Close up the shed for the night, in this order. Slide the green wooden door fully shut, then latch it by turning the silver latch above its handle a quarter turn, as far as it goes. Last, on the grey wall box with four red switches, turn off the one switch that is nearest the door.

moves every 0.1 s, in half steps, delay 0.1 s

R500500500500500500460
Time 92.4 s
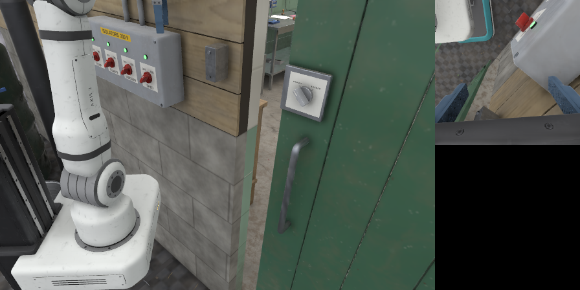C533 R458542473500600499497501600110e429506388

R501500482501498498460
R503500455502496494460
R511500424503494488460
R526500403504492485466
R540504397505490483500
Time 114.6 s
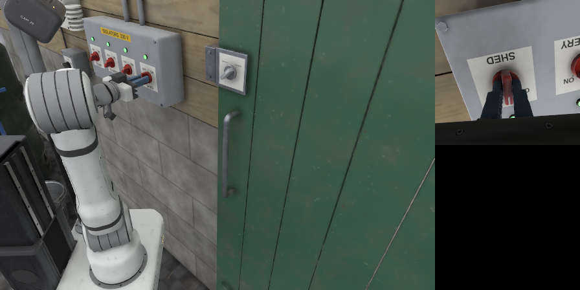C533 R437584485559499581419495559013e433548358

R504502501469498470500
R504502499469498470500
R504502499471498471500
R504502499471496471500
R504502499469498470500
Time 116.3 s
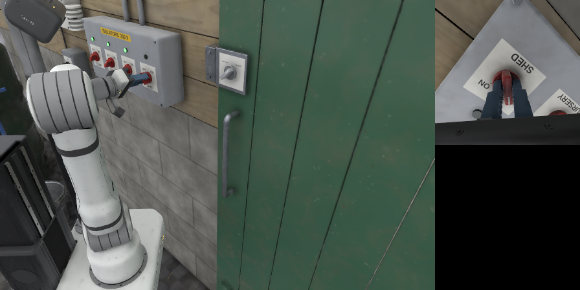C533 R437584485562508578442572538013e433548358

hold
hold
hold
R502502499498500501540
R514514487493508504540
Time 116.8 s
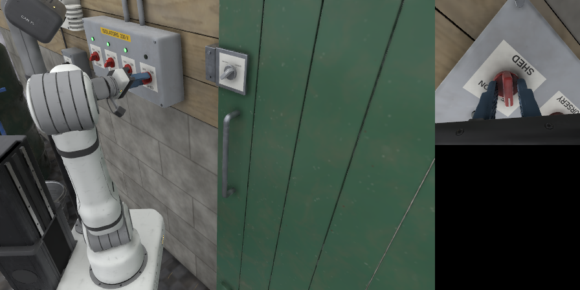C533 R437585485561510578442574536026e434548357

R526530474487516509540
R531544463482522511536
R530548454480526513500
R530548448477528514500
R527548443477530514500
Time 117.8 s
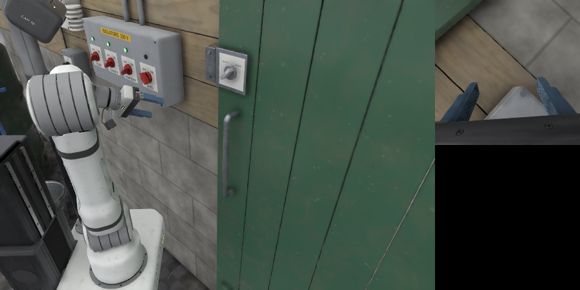C533 R448604463580543541442573535080e434548357

R501506488
hold
hold
R499500502
hold
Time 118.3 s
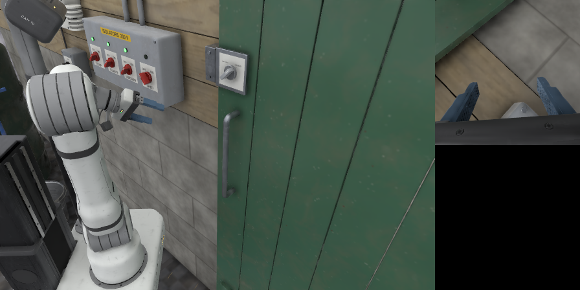C533 R449607459581548534442574535080e434548357

hold
hold
hold
hold
hold
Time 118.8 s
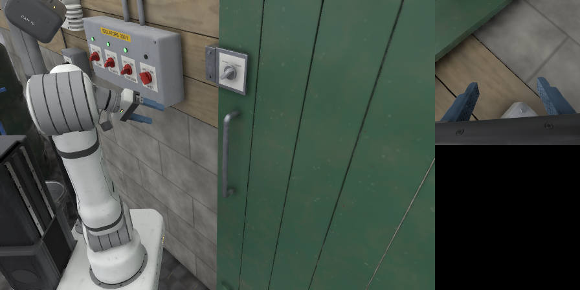C533 R449607459581548534442574535080e434548357

hold
hold
hold
hold
hold
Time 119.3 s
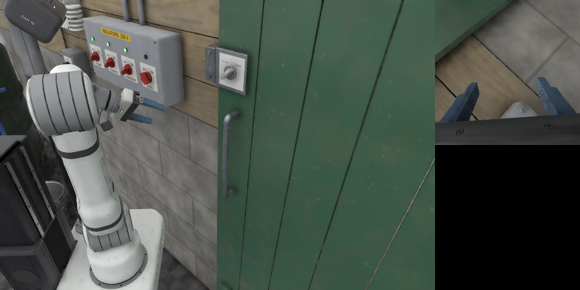C533 R449607459581548534442574535080e434548357

done
